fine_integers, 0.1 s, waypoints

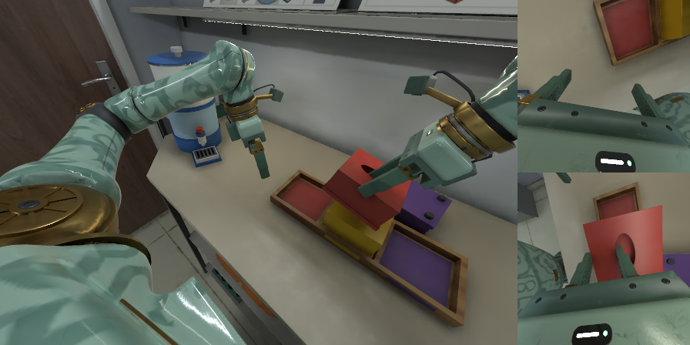R 473 57 183, -11 46 -88, 99 1 -12, 42. L 440 300 124, 11 -23 -97, -55 -83 13, 110. Base. Head 42 43. Camera 172 56 417, 54 49 -68, 67 -74 0
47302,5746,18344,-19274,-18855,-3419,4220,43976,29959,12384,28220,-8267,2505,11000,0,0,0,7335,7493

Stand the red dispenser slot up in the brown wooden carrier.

47273,5381,16682,-20734,-20703,-2844,3431,42902,32569,11663,30013,-8723,48,11000,17,16,7,7316,7493
